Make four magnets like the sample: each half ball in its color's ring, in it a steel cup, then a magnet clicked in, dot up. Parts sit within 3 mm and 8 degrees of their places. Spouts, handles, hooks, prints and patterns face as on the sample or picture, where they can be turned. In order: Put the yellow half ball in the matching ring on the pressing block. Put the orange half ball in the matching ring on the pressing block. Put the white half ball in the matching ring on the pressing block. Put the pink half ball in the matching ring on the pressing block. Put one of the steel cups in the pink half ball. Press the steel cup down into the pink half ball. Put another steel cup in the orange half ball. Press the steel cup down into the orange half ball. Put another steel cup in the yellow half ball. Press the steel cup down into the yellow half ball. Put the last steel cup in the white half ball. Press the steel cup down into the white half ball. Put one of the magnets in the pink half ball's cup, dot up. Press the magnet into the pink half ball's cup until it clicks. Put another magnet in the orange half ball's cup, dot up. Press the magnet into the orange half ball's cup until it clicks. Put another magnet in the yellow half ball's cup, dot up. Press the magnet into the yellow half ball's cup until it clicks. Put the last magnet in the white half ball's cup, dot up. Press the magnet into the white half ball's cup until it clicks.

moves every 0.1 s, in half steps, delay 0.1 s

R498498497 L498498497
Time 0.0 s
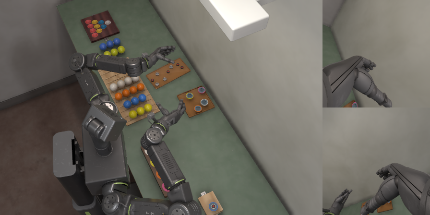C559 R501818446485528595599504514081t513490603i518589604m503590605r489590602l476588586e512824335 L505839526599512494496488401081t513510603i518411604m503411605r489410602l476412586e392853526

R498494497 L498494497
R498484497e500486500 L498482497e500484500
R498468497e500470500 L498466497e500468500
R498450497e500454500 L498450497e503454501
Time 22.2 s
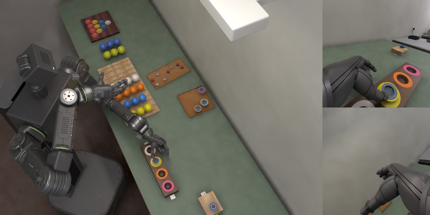C559 R447788457535528590593504463081t513490603i518589604m503590605r489590602l476588586e401794355 L488922434509569428400505491039t512496604i512426605m505463562r492466555l482467550e407904517

hold
L502480506
L507464517500496500500e513494513
L521460546500484500500
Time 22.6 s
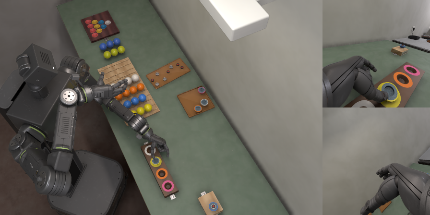C559 R447788457535528590593504463081t513490603i518589604m503590605r489590602l476588586e401794355 L488922435509569428400505491039t512496604i512426605m505463562r492466555l482467550e407904517

L536470575500470500500
L544484593499458503500
L546494597499452503500
L544500593499448503500
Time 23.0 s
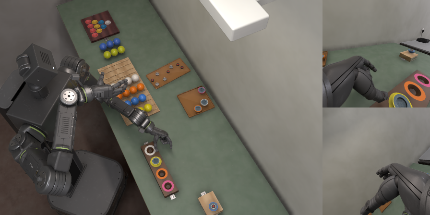C559 R447788457535528590593504463081t513490603i518589604m503590605r489590602l476588586e401794355 L493917444518569430402504479039t512496604i512426605m505463562r492466555l482467550e406904519

L541502588499448503500e482506481
L540502584501448502500e492504488
L538502581500448500500e505500497
L538502578500446500500e511500495
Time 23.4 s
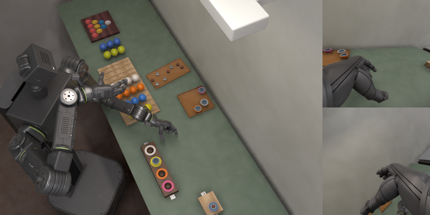C559 R447788457535528590593504463081t513490603i518589604m503590605r489590602l476588586e401794355 L500917459535569437412502453039t512496604i512426605m505463562r492466555l482467550e403905516

L537502576498446501500e515500487
L537500576499446503500e522498490
L537500576499446503500e527496486
L538498578501448502500e530496480
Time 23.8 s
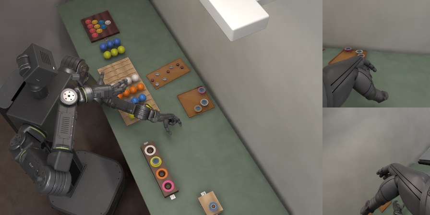C559 R447788457535528590593504463081t513490603i518589604m503590605r489590602l476588586e401794355 L507917471551569449429501430039t512496604i512426605m505463562r492466555l482467550e405905516

L539500580501448502500e529496471
L542500580498448501500e532496466
L545502583498448501500e537494465
L546502585499450503500e543490471
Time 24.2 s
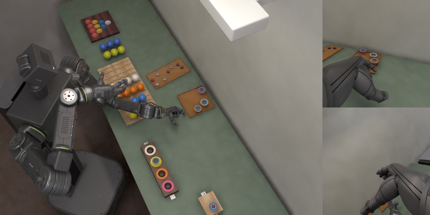C559 R447788457535528590593504463081t513490603i518589604m503590605r489590602l476588586e401794355 L514917484562570465451500413039t512496604i512426605m505463562r492466555l482467550e409904512

L544502586501454502500e546488476
L542506583501462502500e544486487
L539506575500470500500e541486496
L531506564500482500500
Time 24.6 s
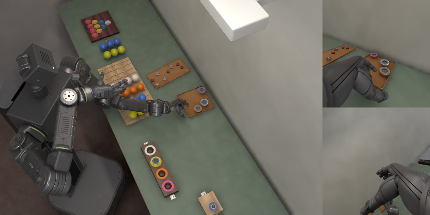C559 R447788457535528590593504463081t513490603i518589604m503590605r489590602l476588586e401794355 L522918498568571482475499403039t512496604i512426605m505463562r492466555l482467550e416902509

L524504549
L513504530
hold
hold
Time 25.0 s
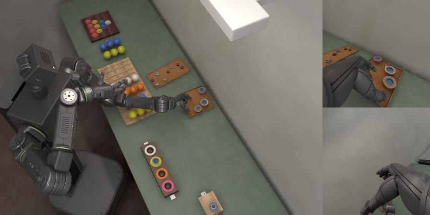C559 R447788457535528590593504463081t513490603i518589604m503590605r489590602l476588586e401794355 L527919507570571487482499402039t512496604i512426605m505463562r492466555l482467550e420901510

hold
hold
L511500498
L527502496
L545508491
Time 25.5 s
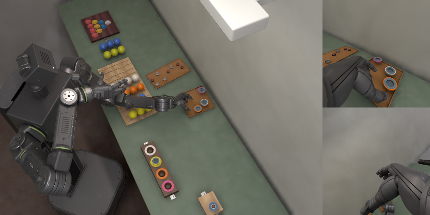C559 R447788457535528590593504463081t513490603i518589604m503590605r489590602l476588586e401794355 L527920508570571487482499402039t512496604i512426605m505463562r492466555l482467550e420901510

L554514490
L545522491
L528528495
L512530497
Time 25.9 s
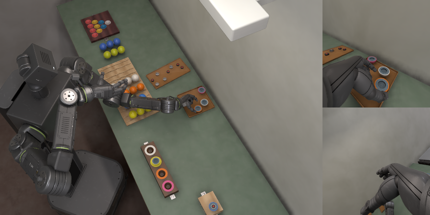C559 R447788457535528590593504463081t513490603i518589604m503590605r489590602l476588586e401794355 L535922507570571487483499402039t512496604i512426605m505463562r492466555l482467550e427898507

L503526498
L499522498
L497516499
hold
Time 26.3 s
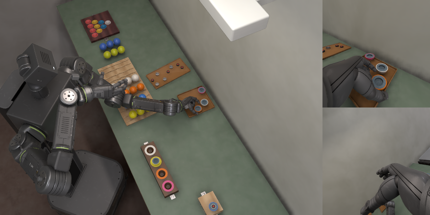C559 R447788457535528590593504463081t513490603i518589604m503590605r489590602l476588586e401794355 L537926506570571487482499402039t512496604i512426605m505463562r492466555l482467550e428897506

hold
hold
Lt500497500i500502500
Lt500495500i500504500
Li500504500
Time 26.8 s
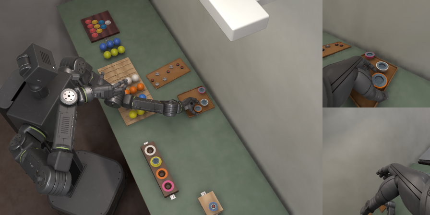C559 R447788457535528590593504463081t513490603i518589604m503590605r489590602l476588586e401794355 L537928506570571487482499402039t512496604i512426605m505463562r492466555l482467550e428897506

Lt500496500i500505500
Lt500496500i500505500
Lt500496500i500505500
Lt500496500i500505500
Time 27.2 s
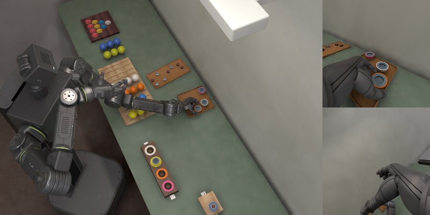C559 R447788457535528590593504463081t513490603i518589604m503590605r489590602l476588586e401794355 L537928506570571487482499402030t512490604i512432605m505463562r492466555l482467550e428897506

Lt500496500i500505500
Lt500496500i500505500
Lt500499500i500503500
Lt501497500i501504500m500500498r500500498l500500499
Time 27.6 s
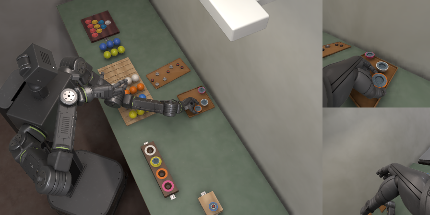C559 R447788457535528590593504463081t513490603i518589604m503590605r489590602l476588586e401794355 L537928506570571487482499402025t512487604i512436606m505463562r492466555l482467550e428897506

Lt501495499i501505499l500500498
Lm500500497r500500498
Lr500500498
hold
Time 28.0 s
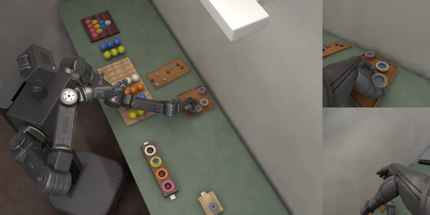C559 R447788457535528590593504463081t513490603i518589604m503590605r489590602l476588586e401794355 L537928506570571487482499402025t513487604i513437605m505463560r492466554l482467548e428897506

hold
L498494501m500500499l500499499
L498486501
L497468499
L495448496500502500500
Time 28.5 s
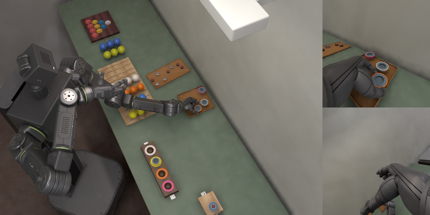C559 R447788457535528590593504463081t513490603i518589604m503590605r489590602l476588586e401794355 L537927506570571487482499402024t513487604i513437605m505463558r492466552l482467547e428897506

L487428480500512500500e496502512
L477420460500524500500
L460436430500536500500
L449460407500544500500
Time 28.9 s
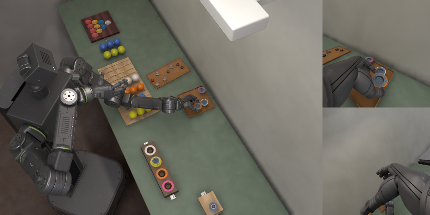C559 R447788457535528590593504463081t513490603i518589604m503590605r489590602l476588586e401794355 L536918504569571484478499403024t513487604i513437605m505463558r492466552l482466547e427897508

L443482394500548500500e456520510
L441494392500550500500e460516513
L444500396500550500500e465514516
L446502399500550500500e471510517
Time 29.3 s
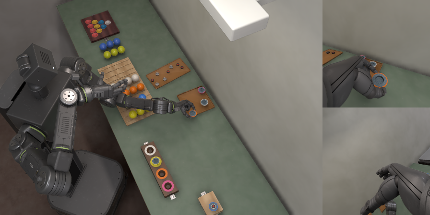C559 R447788457535528590593504463081t513490603i518589604m503590605r489590602l476588586e401794355 L529913490564571470458500409024t513487604i513437605m505463558r492466552l482466547e421900509

L447502401498550501500e476508518
L449502404498552501500e482504520
L450502406498552501500e489502520
L450502408498552501500e495498521
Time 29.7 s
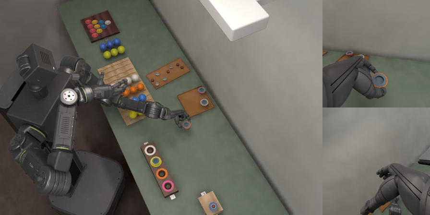C559 R447788457535528590593504463081t513490603i518589604m503590605r489590602l476588586e401794355 L519913472551571452432499426024t513487604i513437605m505463558r492466552l482466547e416902512

L452502407500552500500e502496521
L450502406500550500500e507494517
L450502406500550500500
L449502404498550501500
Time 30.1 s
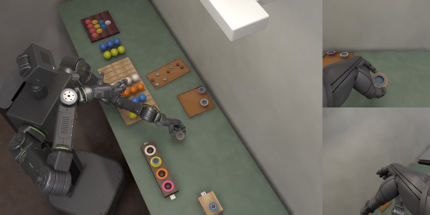C559 R447788457535528590593504463081t513490603i518589604m503590605r489590602l476588586e401794355 L511914457536571440415499448024t513487604i513437605m505463558r492466552l482466547e416902515

L450502401498552501500
L449502397498552501500
L446502392498552501500
L444502388498550501500
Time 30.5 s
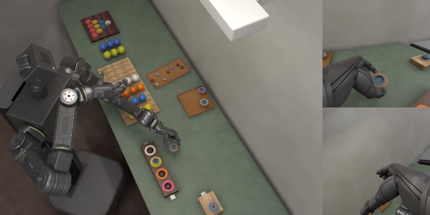C559 R447788457535528590593504463081t513490603i518589604m503590605r489590602l476588586e401794355 L503914441518572433404499473024t513487604i513437605m505463558r492466552l482466547e418901515

L444504388498546501500e533490473
L445510394500540500500e532490469
L456522414500532500500e521494471
L466536436500524500500e511498473
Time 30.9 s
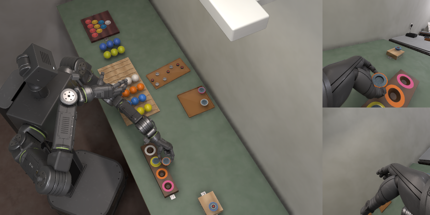C559 R447788457535528590593504463081t513490603i518589604m503590605r489590602l476588586e401794355 L494915423500571430400499498024t513487604i513437605m505463558r492466552l482466547e423899511

L479542461e502500482
L487540480
L494526492
L496514498
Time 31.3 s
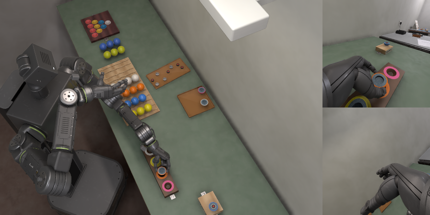C559 R447788457535528590593504463081t513490603i518589604m503590605r489590602l476588586e401794355 L489921415493571430400499508024t513487604i513437605m505463558r492466552l482466547e424899508

hold
hold
hold
hold
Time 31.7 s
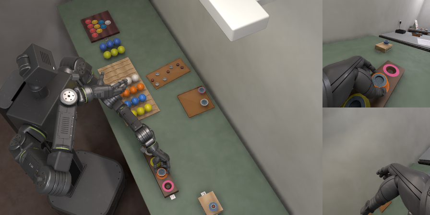C559 R447788457535528590593504463081t513490603i518589604m503590605r489590602l476588586e401794355 L489923414493571430400498509024t513487604i513437605m505463558r492466552l482466547e424899507

L498504501
L498508501
L498510501
L498508501
hold
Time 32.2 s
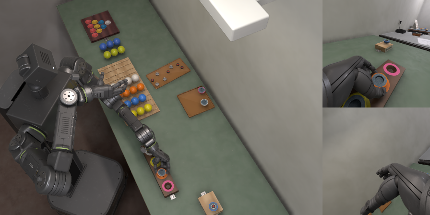C559 R447788457535528590593504463081t513490603i518589604m503590605r489590602l476588586e401794355 L489924414493571430400498508024t513487604i513437605m505463558r492466552l482466547e423899507

L498502501t500497500i500503500
Lt500499500i500501500
Lt500501500i500499500
Lt500501500i500499500
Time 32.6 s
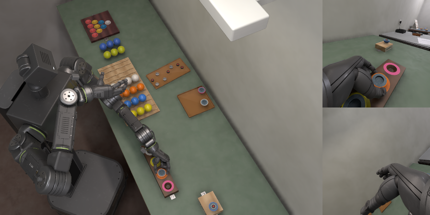C559 R447788457535528590593504463081t513490603i518589604m503590605r489590602l476588586e401794355 L489925414493571430400498508025t513487604i513437605m505463558r492466552l482466547e423899507

Lt500502500i500498500
Lt500503500i500498500
Lt500506500i500493500m500500501r500500501
Lt500507500i500491500m500500502r500500502l500500501
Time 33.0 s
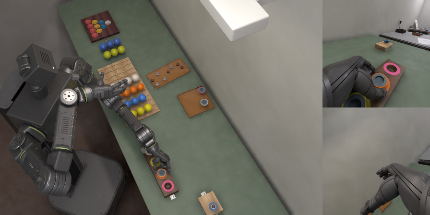C559 R447788457535528590593504463081t513490603i518589604m503590605r489590602l476588586e401794355 L489925414493571430400498508029t513490604i513434605m505463558r492466552l482466547e423899507

Lt500505500m500500503l500501502
Lm500500503r500500502
Ll500501502
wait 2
Lr500500501
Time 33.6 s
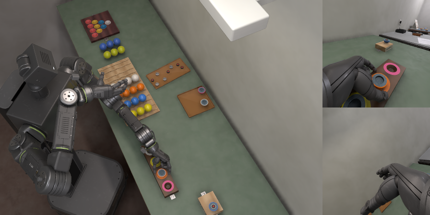C559 R447788457535528590593504463081t513490603i518589604m503590605r489590602l476588586e401794355 L489925414493571430400498508039t513496604i513426605m505463562r492466555l482468550e423899507

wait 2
L498476501
L502456506
L514446534499492498500
L527452569500484500500
L540468598500476500500
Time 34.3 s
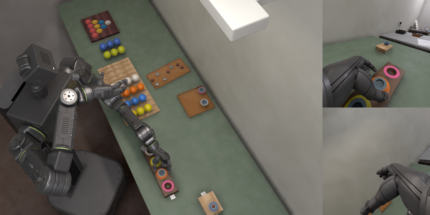C559 R447788457535528590593504463081t513490603i518589604m503590605r489590602l476588586e401794355 L490921415493571430400498508039t513496604i513426605m505463562r492466556l482468550e424899508

L548484617500472500500
L552494627499468498500
L554500630499464498500e480496557
L554500630499460498500e480496550
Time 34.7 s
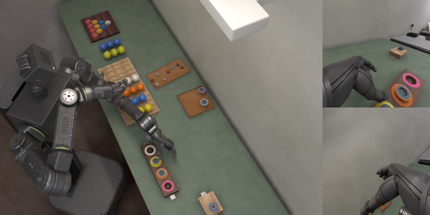C559 R447788457535528590593504463081t513490603i518589604m503590605r489590602l476588586e401794355 L497916432504571430400499493039t513496604i513426605m505463562r492466556l482468550e422899517

L554500630500458500500
L553500628502456499500
L553500628502456499500
L553500628502454499500
